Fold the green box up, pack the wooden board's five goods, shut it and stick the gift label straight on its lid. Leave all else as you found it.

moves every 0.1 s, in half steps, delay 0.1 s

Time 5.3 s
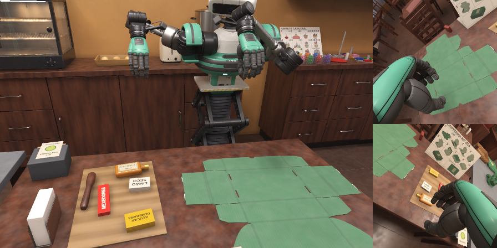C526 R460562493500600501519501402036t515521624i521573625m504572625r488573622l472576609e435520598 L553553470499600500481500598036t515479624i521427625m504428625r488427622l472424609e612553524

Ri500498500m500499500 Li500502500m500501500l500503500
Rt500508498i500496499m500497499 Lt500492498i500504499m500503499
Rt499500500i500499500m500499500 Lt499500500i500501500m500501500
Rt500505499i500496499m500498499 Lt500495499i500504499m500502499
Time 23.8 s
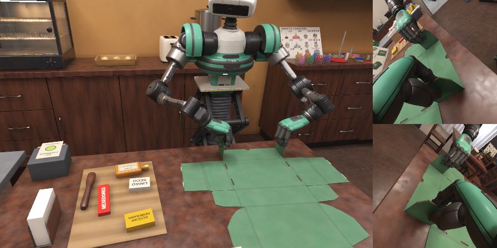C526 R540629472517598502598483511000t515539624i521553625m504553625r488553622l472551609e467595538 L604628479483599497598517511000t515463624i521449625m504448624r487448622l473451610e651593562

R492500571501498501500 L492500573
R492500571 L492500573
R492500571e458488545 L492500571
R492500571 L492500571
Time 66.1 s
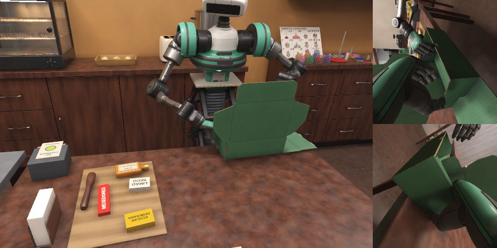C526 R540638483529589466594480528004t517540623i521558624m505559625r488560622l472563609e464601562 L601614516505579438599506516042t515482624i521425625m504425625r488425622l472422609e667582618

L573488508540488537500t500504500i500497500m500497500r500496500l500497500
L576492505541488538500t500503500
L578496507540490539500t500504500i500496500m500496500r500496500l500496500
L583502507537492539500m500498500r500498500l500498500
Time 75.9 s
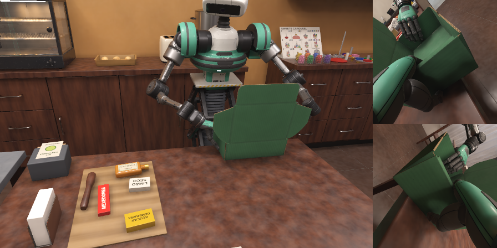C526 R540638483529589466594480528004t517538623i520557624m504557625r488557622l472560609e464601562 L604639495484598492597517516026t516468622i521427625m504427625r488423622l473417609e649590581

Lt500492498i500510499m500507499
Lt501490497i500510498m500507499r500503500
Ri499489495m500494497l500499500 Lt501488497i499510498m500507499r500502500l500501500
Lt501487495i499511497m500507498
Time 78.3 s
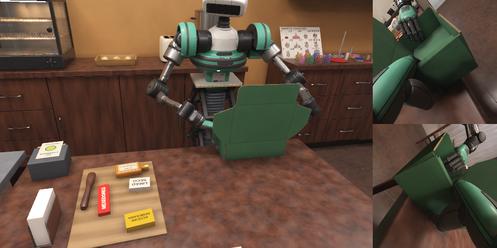C526 R540638483529589466594480527004t517538623i520557624m504557625r488558622l472560609e464601562 L604639495484598492597517516011t516464622i521438624m504438624r488436620l473422609e650589581

L501504501t503470486i499516494m500509496l500502500
Lr500504499l500502500
L497502500t503472486i500512495m501507497r500504498l500503500
Ll500503500
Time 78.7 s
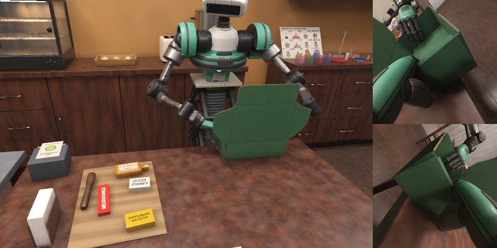C526 R540638483529589466594480527004t517538623i520557624m504557625r488558622l472560609e464601562 L604639496484598492597517516004t516461622i520442624m504442624r488441622l472424609e650589581

Rt503531484m500495498r500494497l500498499 Li500513495
Ll500502500
Ll500502500
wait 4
L497502497486500502500t502475488i499511495m500506498l501502500
L499502496472500502500t502479490i499509496m500505498r500502499l501501500
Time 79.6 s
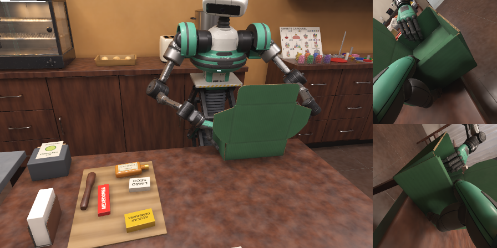C526 R540638483529589466594480528004t517538623i520557624m504557625r487558621l472560609e464601562 L604639495484598492597517515004t516460623i521442624m505442624r488441621l472428609e650589581

L499504493465500500500t501481492i499508497m500504499
L499506490465500500500t500483493i499507498m500503499r500501500
L500510489462502500500t497485494i499505498l500501500
L500514489463502502500t494485494m500502499
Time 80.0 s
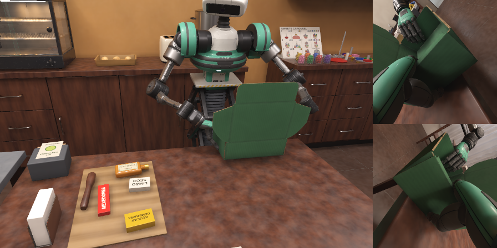C526 R540638483529589465594480528004t517538623i520557624m504557625r487557621l472560609e464601563 L604638494485595473598519512005t521461623i521442624m504442625r487441621l473429609e652591587

L502522493473502501500t493485494i500504499
L500532497t497486495i500504499
L500534500r500501500
Rl499499500 L500530500
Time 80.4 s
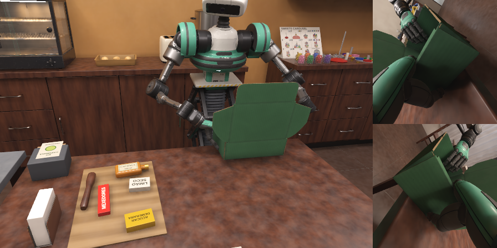C526 R540638483529589465594480528004t517538623i520557624m504557625r487557621l472560609e464601563 L605638492485590460597520509006t520463623i521443624m504442624r487441621l473430609e653592591

L500516500t497486495
L501502501r500502499
L500500500
hold
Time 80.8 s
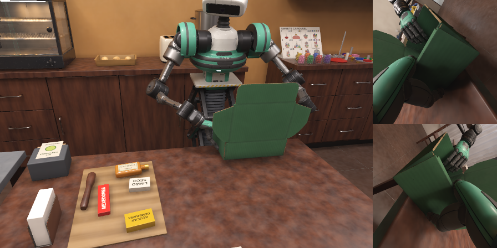C526 R540638483529589465594480528004t517538623i520557624m504557625r487557621l471560609e464601563 L605637492485591461598520509006t520463623i521442624m504442624r487441621l473430609e653592591

Lr500501500
Ri500489496l500498500
R501500499 L499500499
R503490497 L500490497
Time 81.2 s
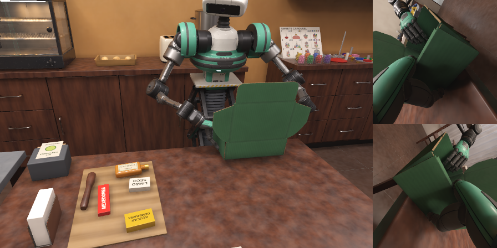C526 R540638483529589465594480528004t517538623i521557624m504557625r487557621l471560609e464601563 L605637492485590459598520508006t520463624i521442624m504442624r487442621l473430609e653592591

R504478493 L502480493
R509476478l501497500 L505478479496500501500
R514482462 L508484465
R517488454502498496500 L511490456r500502499
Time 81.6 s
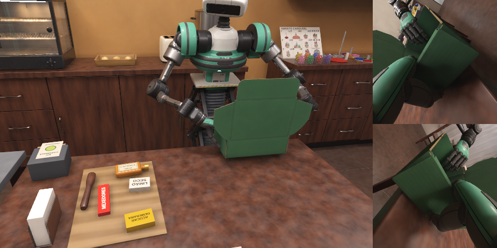C526 R541634480529589464594480528004t517538623i521557624m504557625r487557621l471560610e465600561 L606634489485590458598520508006t519463624i521442624m504442624r487442621l473430609e653592590

R516490455 L511492456497500503500t499486495
R511492471 L507494472
Li500503499r501501500
hold
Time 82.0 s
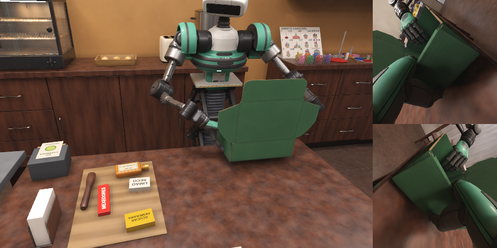C526 R543633472530589465594480529004t517538623i521557624m504557625r487557621l471559610e470599554 L608633482485589458598520508006t519463624i521443624m504442624r487442621l473430609e650591584

hold
L497500500499500501500
B503499500
B507497500
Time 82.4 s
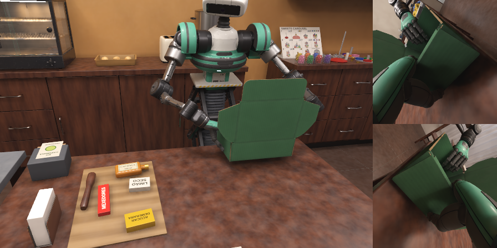C526 R543633473530589465594480529004t517538623i521557624m504557625r487557621l471559610e470598554 L608632482485589458598520509006t519463624i521443624m504442624r488442622l473430609e650591583

B513495500
Lm500501499 B518492500
B524490499
Lt500486495 B528488499
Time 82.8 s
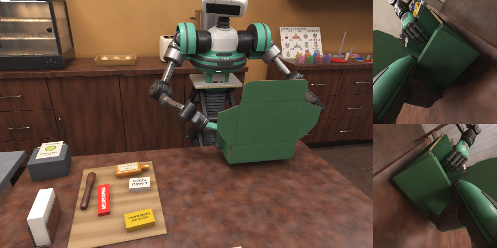C526 R542633467530589465594480529004t517538623i521557624m504557625r487557621l471559610e469598549 L607632476485589458597520509006t519463624i521443624m504442624r488442622l473430609e649591578

B532487500
B536486500
B539485500
R501500499 B541483499
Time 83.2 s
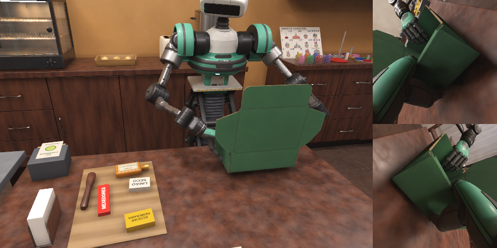C526 R539633452530589465594480529004t517538623i521557624m504557625r487557621l471559610e467598535 L604632461485589458598520509006t519463624i521443624m504442624r488442622l473430609e646591565

B542482499
B542483499
B542483500
Lt500486495m500501500 B541483500
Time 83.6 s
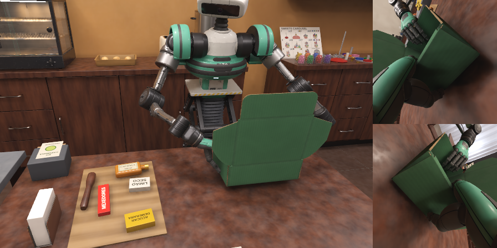C526 R535633434530589465594480529004t517538623i521557624m504557625r487557621l471559610e463598517 L600632443485589458598520508006t519463624i521443624m504442624r488442622l473430609e643591546

B539484500
Rr501495498l501496499 B536485499
Lt501486495 B533486499
B530488500
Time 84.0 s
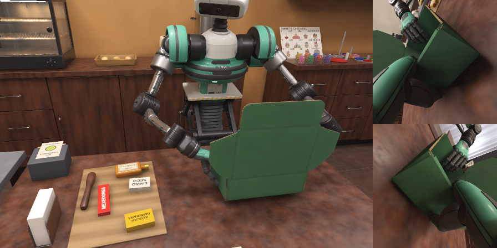C526 R532634419530589465594480528004t517538623i521557624m504557625r487557621l471559610e459598500 L596633428485589458598520508006t519463624i521443624m504442624r488442622l473430609e639591529

B525490500
Lr499501499 B520492500
B515494500
B509496500
